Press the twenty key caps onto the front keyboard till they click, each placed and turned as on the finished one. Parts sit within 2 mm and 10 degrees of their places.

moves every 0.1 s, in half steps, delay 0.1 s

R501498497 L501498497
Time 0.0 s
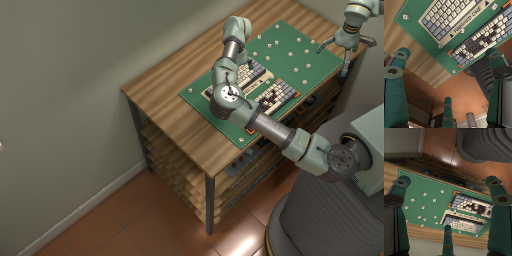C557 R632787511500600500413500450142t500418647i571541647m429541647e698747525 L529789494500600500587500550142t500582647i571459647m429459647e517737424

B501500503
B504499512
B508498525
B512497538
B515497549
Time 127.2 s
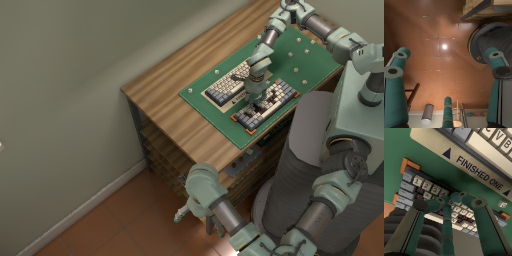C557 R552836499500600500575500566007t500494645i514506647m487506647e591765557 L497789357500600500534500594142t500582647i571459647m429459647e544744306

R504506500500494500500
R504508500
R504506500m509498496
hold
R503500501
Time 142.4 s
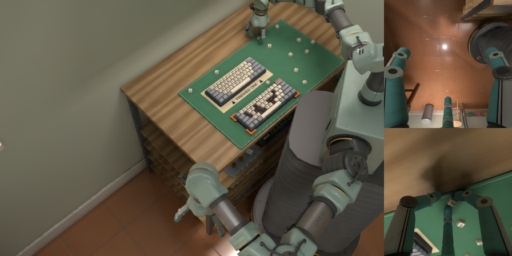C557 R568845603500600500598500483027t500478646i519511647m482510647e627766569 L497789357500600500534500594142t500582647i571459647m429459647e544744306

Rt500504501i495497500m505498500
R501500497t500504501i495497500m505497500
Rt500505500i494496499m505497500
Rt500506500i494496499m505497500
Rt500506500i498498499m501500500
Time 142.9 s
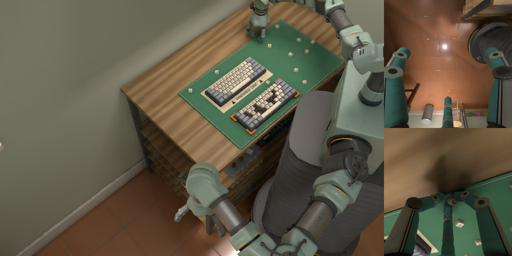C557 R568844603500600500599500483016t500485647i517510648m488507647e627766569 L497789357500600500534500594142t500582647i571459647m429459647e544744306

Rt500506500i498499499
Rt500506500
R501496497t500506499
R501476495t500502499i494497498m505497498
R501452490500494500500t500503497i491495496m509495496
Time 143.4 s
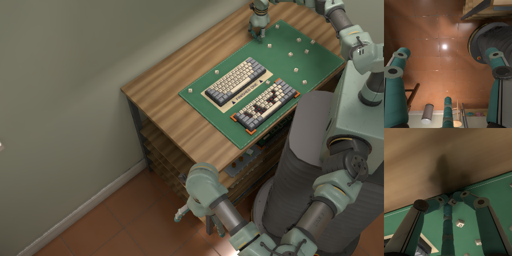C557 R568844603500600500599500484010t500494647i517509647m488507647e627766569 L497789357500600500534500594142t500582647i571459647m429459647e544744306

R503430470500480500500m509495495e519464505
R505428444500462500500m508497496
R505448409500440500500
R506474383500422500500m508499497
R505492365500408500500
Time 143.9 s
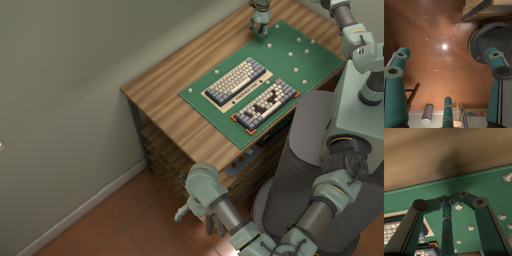C557 R568832592500600500600500509007t500494645i516507647m489504646e635759570 L497789357500600500534500594142t500582647i571459647m429459647e544743306

R505496358498402501500
R506498355498400501500
R508498354497400499500
R507498353499400498500
R505496354499400498500i491497496m508498496
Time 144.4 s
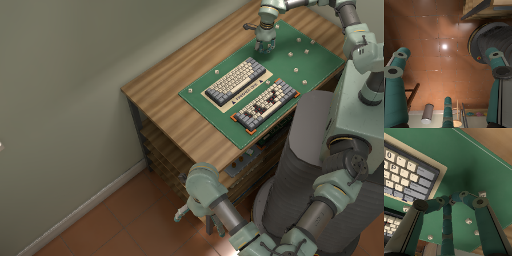C557 R569832561500600500568500574007t500494645i516507647m489505647e637759570 L497789357500600500534500594142t500582647i571459647m429459647e544743306

R506496355498400501500e452492500
R506498355497400499500e439492499
R506498355497400499500e423492494
R506498355497402499500e407496487
R507498357498402501500e392492477
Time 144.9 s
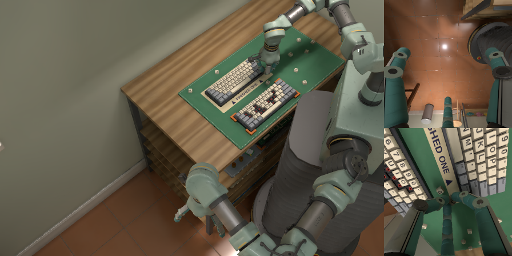C557 R570832530500600500498500600007t500494645i516507647m489505647e624758569 L497789357500600500534500594142t500582647i571459647m429459647e544743306

R506498363498406501500e381492470
R507504380500416500500e387500469
R506510404500434500500e403508469
R506516439500458500500e432512475
R504518467497478499500
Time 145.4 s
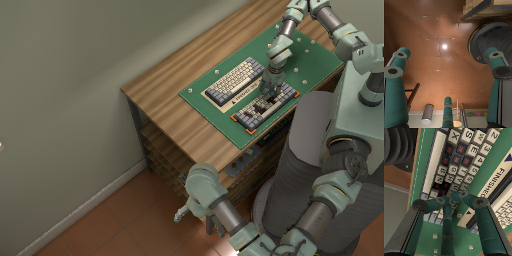C557 R571833503500600501439499579007t500494645i516507647m489505647e601758563 L497789357500600500534500594142t500582647i571459647m429459647e544744306

R502512487497490499500
Rt500502499
hold
hold
hold
hold
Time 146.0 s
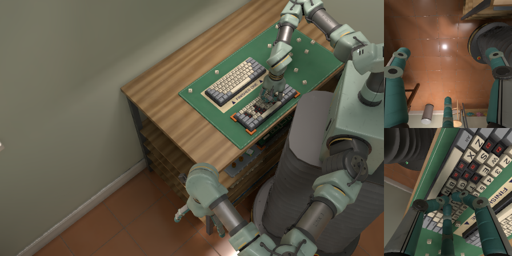C557 R571836500500600500434500575007t500494645i516507647m489505647e600759562 L497789357500600500534500594142t500582647i571459647m429459647e544744306

R504498502
hold
R504498502
hold
hold
R502502503500492500500
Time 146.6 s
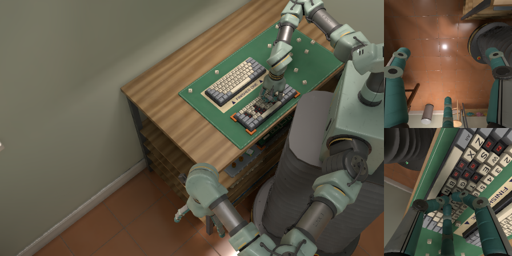C557 R571836501500600500434500575007t500494645i516507647m489505647e600759562 L497789357500600500534500594142t500582647i571459647m429459647e544744306

R503506505500486500500
R504508507501486502500
R505506504
hold
hold
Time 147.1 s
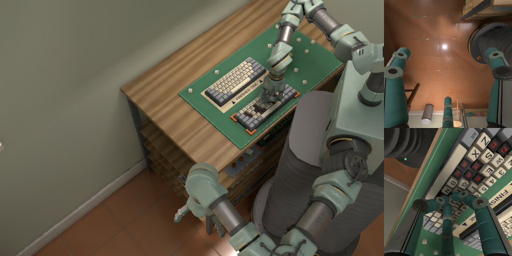C557 R572837501500600500429500570007t500494645i516507647m489505647e601759562 L497789357500600500534500594142t500582647i571459647m429459647e544744306

hold
R502500499
Rt500501500
hold
R502498499
Rt500502499
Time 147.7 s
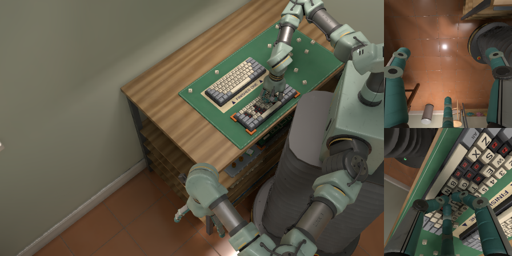C557 R572837501500600500429500570007t500494646i515507646m489504647e600759562 L497789357500600500534500594142t500582647i571459647m429459647e544744306

hold
hold
Rt500501499i495499498m504499498
Rt500499500i499500500m500499500
Rt500498500i501501500m499501500
Rt500497500i503502500m498502500
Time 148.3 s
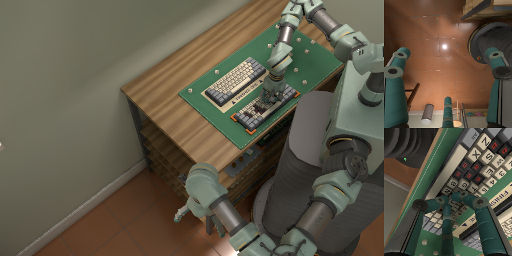C557 R572837501500600500429500570009t500493646i515507647m487504647e600759562 L497789357500600500534500594142t500582647i571459647m429459647e544744306

Rt500496500i504502500m497503500
Rt500489501i507505500m494505500
Rt500489501m495504500
Rm497503500
Rm499502500
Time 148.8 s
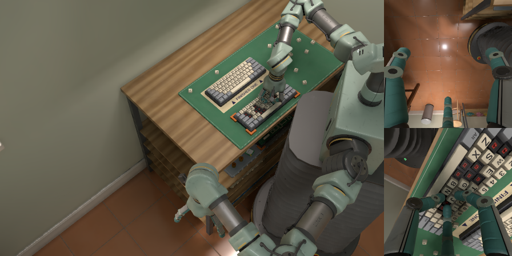C557 R572837501500600500429500570026t500481647i522512646m482509647e600759562 L497789357500600500534500594142t500582647i571459647m429459647e544744306

hold
hold
Ri500501500
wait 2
R495494503t500505500i496498500m505497500
R490490506
R490488506t500505500i496498500m505497500
Rt500505500i496498500m505497500
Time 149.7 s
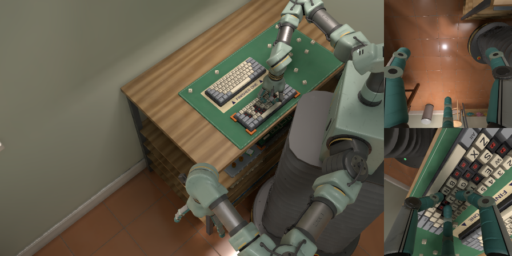C557 R570836502500600500429500570021t500484647i520512647m485508647e600758562 L497789357500600500534500594142t500582647i571459647m429459647e544744306

Rt500505500i496498500m505497500
R501498502t500505500i496498500m505497500
R501502502t500505500i496497500m506497500
R503504501t500505500i496497500m506497499
R503512501t500505500i496497500m505497499
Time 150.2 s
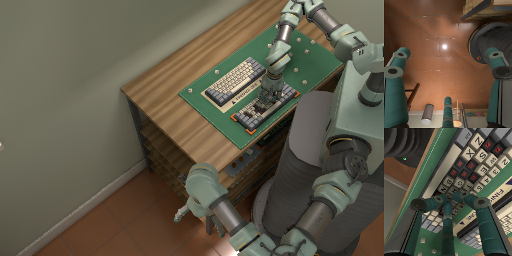C557 R570836502500600500429500570007t500491647i515509647m492504647e600758562 L497789357500600500534500594142t500582647i571459647m429459647e544744306

R503518501t500504500i495498500
R503526501i495498500
R502532499t500502499i495498500
R502534499i496497500
R503534501t500509496i493495496m508495496
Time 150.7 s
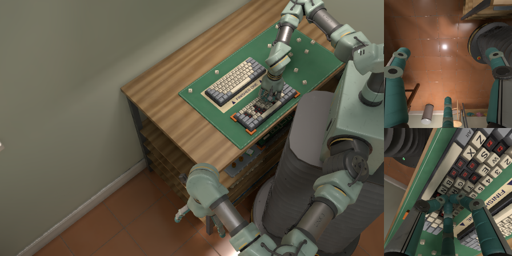C557 R570837502499600501429499570001t500493648i509506647m494504646e600759562 L498789357500600500534500594142t500582647i571459647m429459647e544744306

R503534501498500497500t500520488i479488485m522488484
Rt500530479i469481472m532481471
R504532502t500531477i467479469m533480468
R505528504t500530478m531480469
R504512507t500519486i478483481m520486481
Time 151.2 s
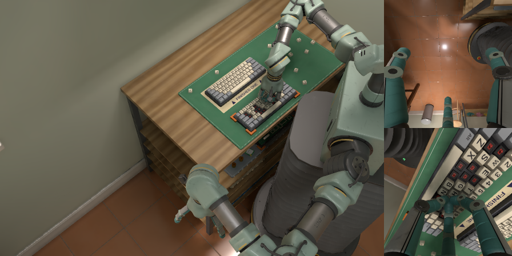C557 R570838501499600500428500570000t500495646i507508645m498504645e600760562 L497789356500600500534500594142t500582647i571459647m429459647e544743307

R505494509t500497496i498495495m498499496
R506474518502504499500t500481500i514505501m481509502
R510458533500510500500t500481501i517508502m480511503
R514460564500520500500t500484502i515508503
R519478596500530500500
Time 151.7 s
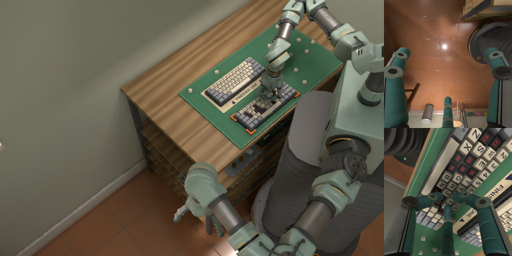C557 R570833507500600500432500573032t500475646i521512646m479512647e606756565 L497789357500600500534500594142t500582647i571459647m429459647e544744306

R521492627500538500500
R523498646500544500500
R523500658500546500500
R525500659502548499500
R524498657503546501500
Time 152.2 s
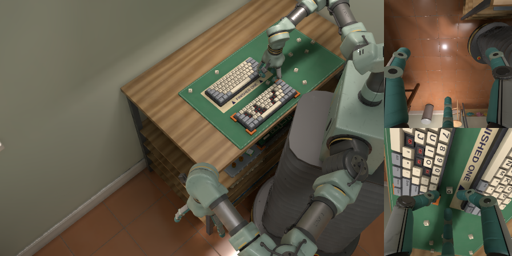C557 R575832538500600499459501591038t500473646i524514646m476514647e635756570 L497789357500600500534500594142t500582647i571459647m429459647e544744306

R526498656503548501500
R524498657503546501500
R523502655500546500500
R523516646500544500500
R519534632502540499500
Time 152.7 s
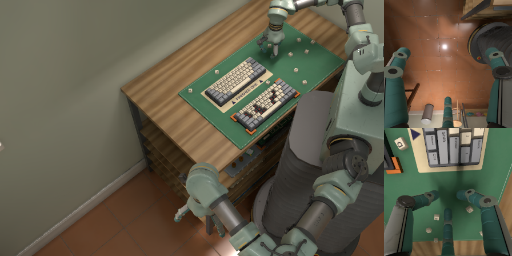C557 R579833572500600499493501600038t500473646i524514646m476514647e648758570 L497789357500600500534500594142t500582647i571459647m429459647e544744306

R517544601503532501500
R511542570503520501500e481504504
R507526535503512501500
R504510514
hold
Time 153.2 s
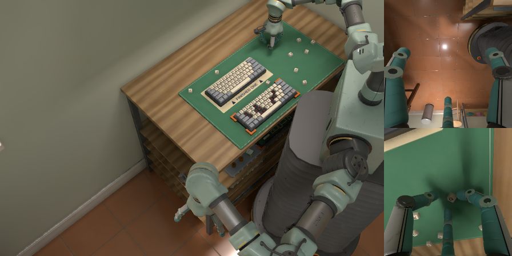C557 R581841587500600500509500600038t500473646i524514646m476514647e646759570 L497789357500600500534500594142t500582647i571459647m429459647e544743306

hold
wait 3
R501498497
R500498496
hold
hold
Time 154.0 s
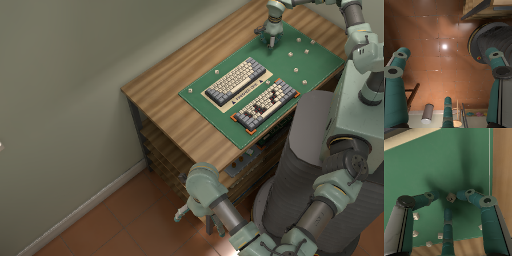C557 R581841586500600500509500600038t500473646i524514646m476514647e646759570 L497789357500600500534500594142t500582647i571459647m429459647e544743306

hold
R503510498500498500500t500504500i497498500m504497499
R503522498i496498500m505497499
R503522501t500505500m505497500
Rt500505500i496498500m504498500
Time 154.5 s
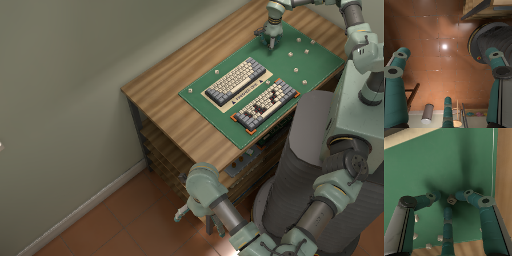C557 R581844586500600500508500600030t500477646i521512646m480511646e645760570 L497789357500600500534500594142t500582647i571459647m429459647e544743306

R502502499t500504500i496498500m504498500
Rt500505500i496498500m504498500
Rt500504500i496498500m504498500
R502498499t500505500i496498500m504497500
Rt500505500i496498500m504497500
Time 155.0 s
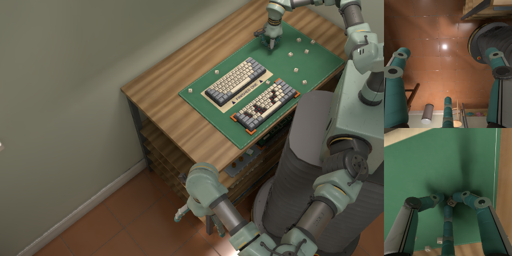C557 R582845586500600500508500600018t500484646i515509646m485509647e645760570 L497789357500600500534500594142t500582647i571459647m429459647e544743306

Rt500505500i496498500m505497500
Rt500505500i501500500m501499499
Rt500505500
Rt500505500
R502494499t500505500
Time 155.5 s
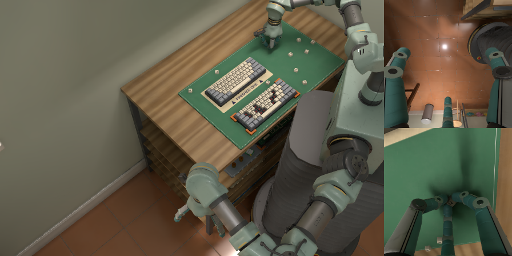C557 R581845586500600500508500600012t500492647i515508646m485508647e645760570 L497789357500600500534500594142t500582647i571459647m429459647e544743306

R501474497t500500499i499500500m502499500
R498450492500504500500t500502498i494497498m506497498
R490432471500518500500t500503497i492496496m507496496
R480430447500536500500m507497496
R468450412500558500500i493497497
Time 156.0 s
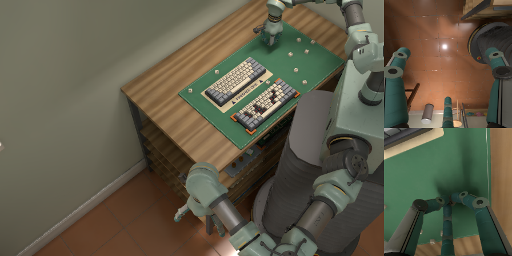C557 R580835582500600500517500599008t500494645i514507646m487506646e647758570 L497789357500600500534500594142t500582647i571459647m429459647e544743306

R458472388500576500500t500503499
R451490369500588500500
R447496362500594500500m506498498e432496503 Le498500501
R448498359500596500500e419498501
R448498359500596500500e406500497
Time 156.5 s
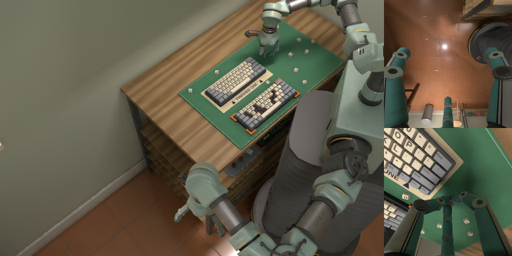C557 R569832555500600500572500570008t500495645i514507646m487506646e636757570 L497789357500600500534500594142t500582647i571459647m429459647e544743306

R448498359500598500500m507498497
R448498359498598501500
R448498359498598501500
R449498361498596501500i493498497
R449498361500598500500
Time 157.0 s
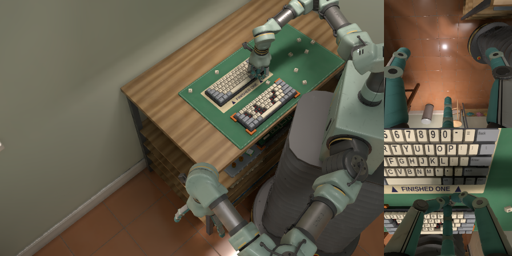C557 R557832525500600500600500505008t500495645i514507646m487507646e612760567 L497789357500600500534500594142t500582647i571459647m429459647e544744306

R447498362500598500500
R447498362500596500500
R449500365500592500500
R459504382498582501500
R468510405498566501500
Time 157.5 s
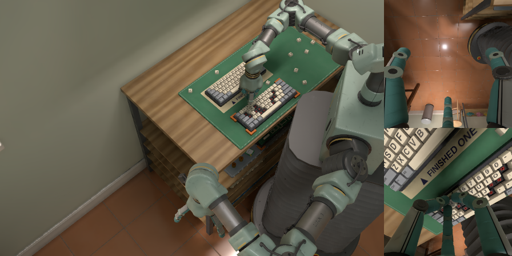C557 R546832495500600500580500440008t500495645i514507646m487507646e585769553 L497789357500600500534500594142t500582647i571459647m429459647e544744306

R480516442498544501500
R491516468500524500500
R497512490
hold
hold
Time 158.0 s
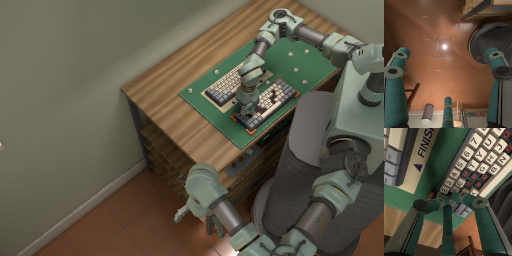C557 R543836487501600500566500425008t500495645i514507646m487507646e579774547 L497789357500600500534500594142t500582647i571459647m429459647e544744306

hold
hold
hold
R505498504
hold
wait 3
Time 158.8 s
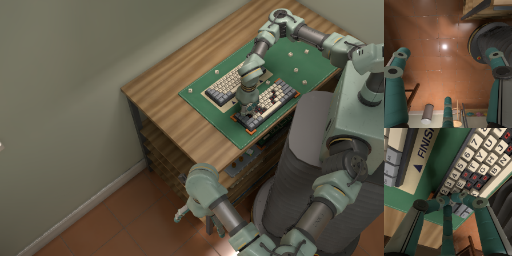C557 R543836487500600500566500425008t500495645i514507646m487507646e580774547 L497789357500600500534500594142t500582647i571459647m429459647e544744306

R501502502
R501504502i493498497
R501506502500498500500
R501506502
hold
hold
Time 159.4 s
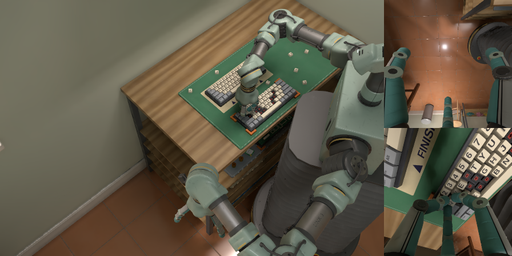C557 R543837488500600500567500426008t500495645i514507646m487507646e580775547 L497789357500600500534500594142t500582647i571459647m429459647e544744306

hold
Rt500502499i495499498m505499498
Rt500501499i498500499m502500499
Rt500499500i501500500m499500500
Rt500498500i502501500m498501500
Rt500496500i503501500m497502500
R503498501t500495500i503502500m496502500
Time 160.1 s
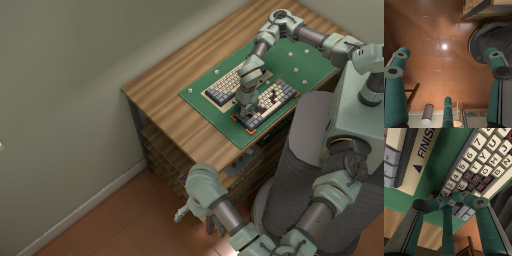C557 R543837488500600500567500426011t500493645i516508646m485507646e580775547 L497789357500600500534500594142t500582647i571459647m429459647e544744306

Rt500488501i505503500m495503500
Rt500489501i502502500m498502500
Rt500492501i500501500
hold
hold
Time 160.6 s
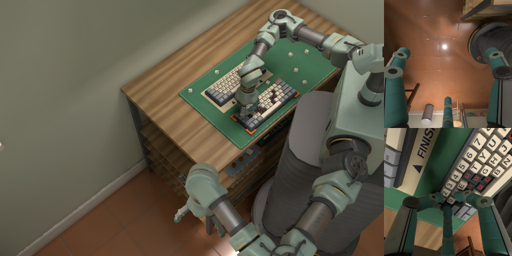C557 R543837488500600500567500425026t500480646i519511646m482510646e580775547 L497789357500600500534500594142t500582647i571459647m429459647e544744306

Rt500499500
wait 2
R509492495t500504500i496498500m504498500
R513488490
R513488490501500502500t500504500i496498500
Rt500504500i496498500m504498500
Rt500504500i496498500m504498500
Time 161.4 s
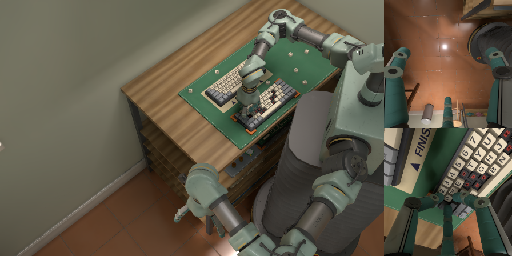C557 R544836486500600500567500425018t500483646i515509646m485508646e579774547 L497789357500600500534500594142t500582647i571459647m429459647e544744306

Rt500504500i496497500m504498500
R503500501t500504500i496497500m504498500
R503504501t500504500i496497500m504498500
R503512501t500504500i496498500m504498500
R503518501t500504500i496498500m504497500
